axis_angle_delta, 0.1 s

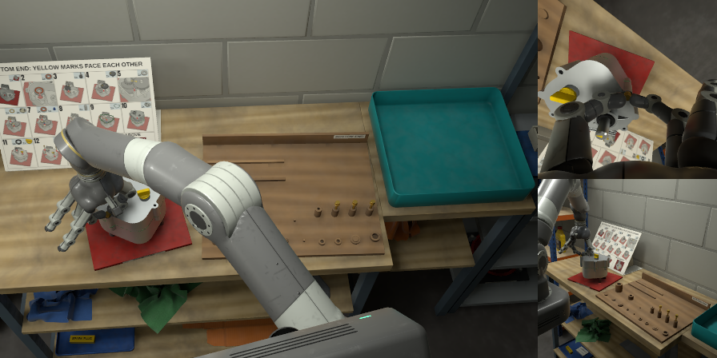R 612 403 168, 0 0 -100, -38 93 0, 4, tips 0 -14 158, 30 121 160, 0 13 160, -30 125 157. Base. Camera -160 240 1441, 52 -15 -84, -21 -98 4

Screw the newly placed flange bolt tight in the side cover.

position: 0.0 0.1 0.0; rotation: 0.00 0.00 -1.00 22.5; gripper: 0.0; thumb: 0.0 0.1 -0.2; index: 0.0 -0.2 0.2; middle: 0.0 -0.6 -0.2; ring: 0.0 -0.7 0.6
